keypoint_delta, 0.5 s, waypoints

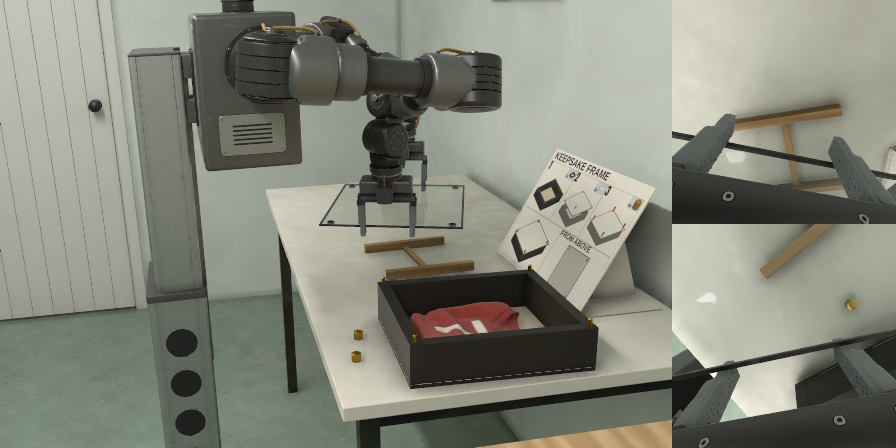R 96 485 1511, 2 100 8, 98 0 -18, 96. L 163 482 1882, -1 100 -8, 98 0 -18, 96. Base. Camera 639, -1 29 96, 100 4 0

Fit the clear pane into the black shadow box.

R500497505503499505495501508 L499499495498499495506501493 B500500493
